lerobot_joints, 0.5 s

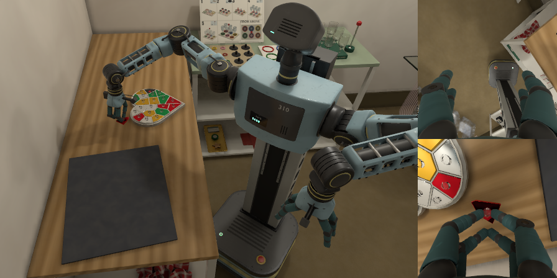R joints 78 117 -95 96 -89 71 136, 240 -645 77, 3 -6 -100, 92 39 1, 9, tips 19 -12 130, 19 13 131, -19 6 128, -19 -5 128. L joints -23 130 37 114 -53 82 -48, 405 245 285, 0 0 -100, 0 -100 0, 112, tips 19 66 131, 19 -66 131, -19 -66 131, -19 66 131. Torso joints 675. Base. Camera 912 262 995, -60 -38 -70, -57 82 4
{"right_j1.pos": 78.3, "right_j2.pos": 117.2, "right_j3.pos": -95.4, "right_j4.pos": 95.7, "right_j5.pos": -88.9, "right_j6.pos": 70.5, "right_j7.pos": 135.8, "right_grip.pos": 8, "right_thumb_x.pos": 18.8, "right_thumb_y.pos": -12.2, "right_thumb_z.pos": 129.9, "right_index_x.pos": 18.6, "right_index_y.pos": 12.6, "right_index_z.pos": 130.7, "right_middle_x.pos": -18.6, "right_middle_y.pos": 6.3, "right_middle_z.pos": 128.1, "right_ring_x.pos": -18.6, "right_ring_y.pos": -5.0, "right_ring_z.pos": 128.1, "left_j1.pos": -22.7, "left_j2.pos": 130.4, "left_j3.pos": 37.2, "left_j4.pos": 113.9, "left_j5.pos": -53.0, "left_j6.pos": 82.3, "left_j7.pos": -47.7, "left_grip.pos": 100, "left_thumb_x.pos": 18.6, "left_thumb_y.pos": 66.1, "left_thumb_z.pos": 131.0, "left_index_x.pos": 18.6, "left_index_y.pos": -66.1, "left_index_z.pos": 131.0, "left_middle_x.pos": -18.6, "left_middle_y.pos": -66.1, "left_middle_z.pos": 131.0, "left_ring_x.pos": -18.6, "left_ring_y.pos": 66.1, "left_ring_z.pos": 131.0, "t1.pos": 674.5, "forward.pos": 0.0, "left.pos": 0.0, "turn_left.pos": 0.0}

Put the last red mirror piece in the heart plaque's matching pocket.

{"right_j1.pos": 79.6, "right_j2.pos": 134.0, "right_j3.pos": -100.8, "right_j4.pos": 88.2, "right_j5.pos": -84.2, "right_j6.pos": 69.0, "right_j7.pos": 125.4, "right_grip.pos": 0, "right_thumb_x.pos": 18.8, "right_thumb_y.pos": -1.2, "right_thumb_z.pos": 125.2, "right_index_x.pos": 18.6, "right_index_y.pos": -5.6, "right_index_z.pos": 122.0, "right_middle_x.pos": -18.6, "right_middle_y.pos": -4.9, "right_middle_z.pos": 122.4, "right_ring_x.pos": -18.6, "right_ring_y.pos": 6.6, "right_ring_z.pos": 122.1, "left_j1.pos": -22.7, "left_j2.pos": 130.5, "left_j3.pos": 37.3, "left_j4.pos": 113.7, "left_j5.pos": -53.0, "left_j6.pos": 82.4, "left_j7.pos": -47.8, "left_grip.pos": 100, "left_thumb_x.pos": 18.6, "left_thumb_y.pos": 66.1, "left_thumb_z.pos": 131.0, "left_index_x.pos": 18.6, "left_index_y.pos": -66.1, "left_index_z.pos": 131.0, "left_middle_x.pos": -18.6, "left_middle_y.pos": -66.1, "left_middle_z.pos": 131.0, "left_ring_x.pos": -18.6, "left_ring_y.pos": 66.1, "left_ring_z.pos": 131.0, "t1.pos": 673.4, "forward.pos": 0.0, "left.pos": 0.0, "turn_left.pos": 0.0}
